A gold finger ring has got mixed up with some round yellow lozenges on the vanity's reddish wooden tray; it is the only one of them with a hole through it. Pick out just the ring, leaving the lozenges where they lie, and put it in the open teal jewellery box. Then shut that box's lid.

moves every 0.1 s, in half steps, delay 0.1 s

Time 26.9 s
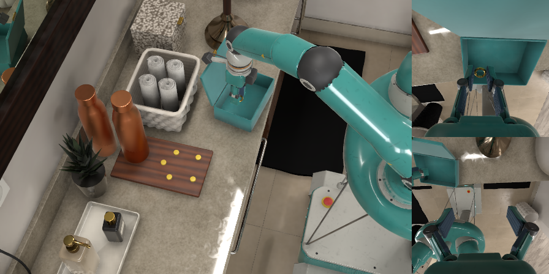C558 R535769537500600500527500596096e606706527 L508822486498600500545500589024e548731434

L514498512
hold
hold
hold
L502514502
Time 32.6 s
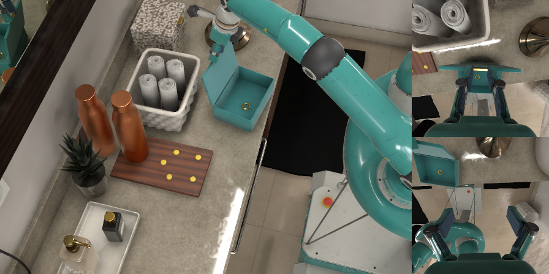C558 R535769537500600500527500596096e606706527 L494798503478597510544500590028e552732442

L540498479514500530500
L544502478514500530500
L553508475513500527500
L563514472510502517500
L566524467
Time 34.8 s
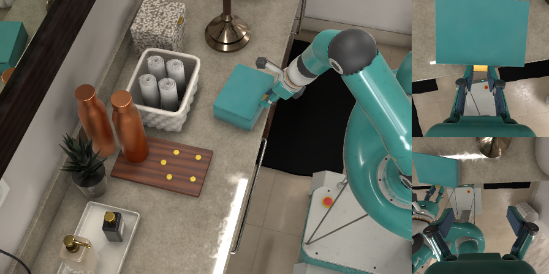C558 R535769537500600500527500596096e606706527 L529828485460589520545500589028e562717433

hold
hold
hold
L500498500500498498508
hold
hold
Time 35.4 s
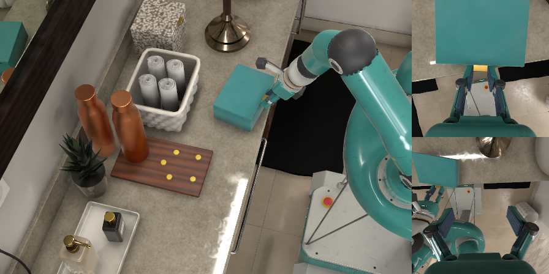C558 R535769537500600500527500596096e606706527 L529828485461590520545500590028e562717433

hold
hold
hold
L506488497500500500524
L511474495
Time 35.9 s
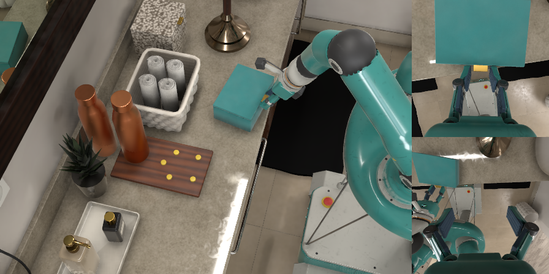C558 R535769537500600500527500596096e606706527 L529827485461590520544499590041e562717432

L521456489
L528440484
L532432484
L532432484
L529442486
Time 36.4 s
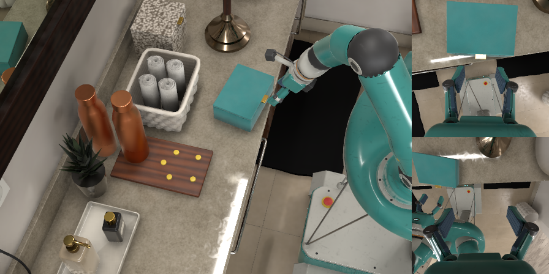C558 R535769537500600500527500596096e606706527 L535814482461590520544499590060e569709425

L519456492
L511474495498500500500
hold
hold
hold
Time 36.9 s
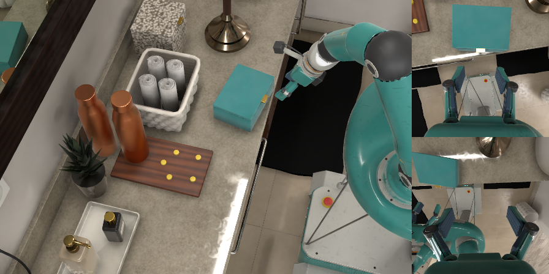C558 R535769537500600500527500596096e606706527 L539807480460590520544500590060e575704419

hold
hold
hold
hold
hold
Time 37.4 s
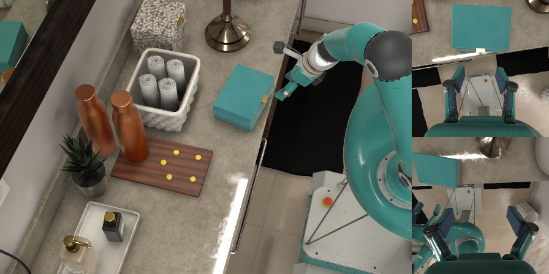C558 R535769537500600500527500596096e606706527 L539807480461590519544500590060e575704419

hold
hold
hold
hold
hold
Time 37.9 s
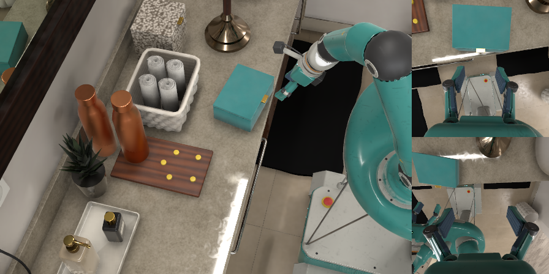C558 R535769537500600500527500596096e606706527 L539807480461590519544500590060e575704419

done
